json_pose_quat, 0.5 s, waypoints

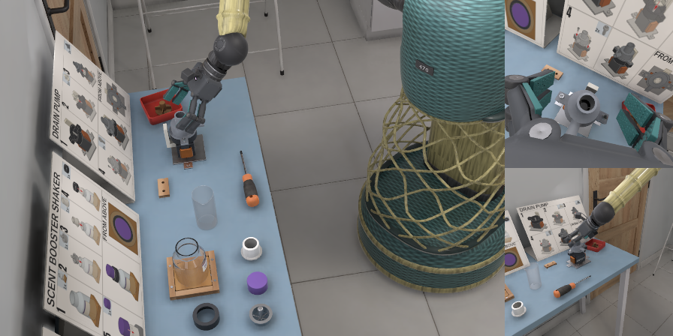R 819 -317 133, 65 -27 -71, -38 -92 0, 109. Camera 1584 916 1433, -43 -53 -73, -73 68 -6
{"arm": {"position": [0.819, -0.317, 0.133], "rotation": [0.074, 0.908, -0.181, 0.371], "gripper": 0.109}}

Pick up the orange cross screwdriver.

{"arm": {"position": [0.809, -0.311, 0.150], "rotation": [0.076, 0.907, -0.185, 0.371], "gripper": 0.112}}
